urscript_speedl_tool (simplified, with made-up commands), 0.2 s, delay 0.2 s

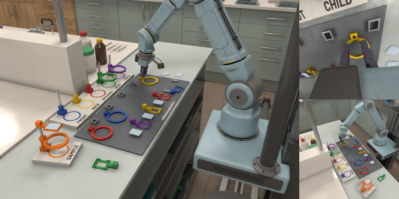R -44 581 1206, -17 98 7, 40 1 91, 27. Camera 1529, -1 51 86, 100 2 0

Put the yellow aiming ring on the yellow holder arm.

speedl(in_tool([0.015, 0.007, 0.049, 0.00, 0.00, -0.02]), a=5)
rq_move(159)
